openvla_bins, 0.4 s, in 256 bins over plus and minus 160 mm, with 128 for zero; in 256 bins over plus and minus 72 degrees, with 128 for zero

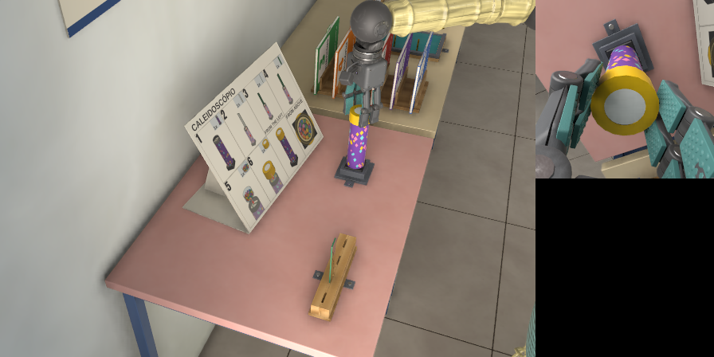R 222 -159 1353, 2 75 67, -48 -58 66, 50. Camera 964, -1 -75 -66

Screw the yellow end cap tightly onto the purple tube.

128 128 128 129 187 179 99
